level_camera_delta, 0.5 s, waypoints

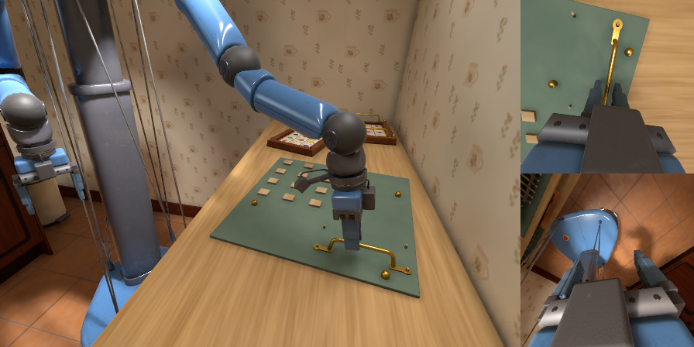R -500 378 606, 0 100 0, -77 0 -63, 94. L 191 379 466, 19 98 -8, -39 0 -92, 23. Base. Camera 1233, 0 44 90, 100 0 0

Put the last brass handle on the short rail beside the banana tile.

R500500500 L500504500500500500477 B500500500
